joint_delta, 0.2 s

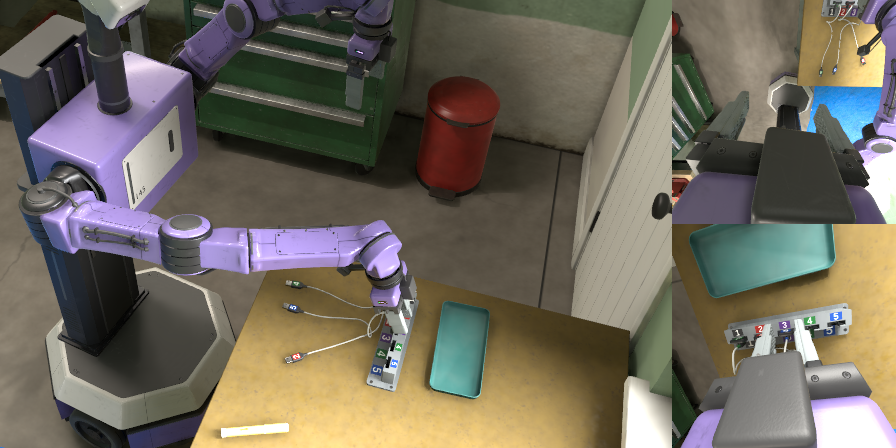R joints 100 1 73 35 -54 -84 48, 727 -60 77, 34 6 -94, 17 -99 0, 30. L joints 149 -3 18 33 62 -159 83, 521 155 424, 0 0 -100, 0 -100 0, 94. Torso joints 568. Camera 959 -1032 1407, -25 63 -73, 90 43 6

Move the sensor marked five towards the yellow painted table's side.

R499503497507498505502500 L500500500499500499500500
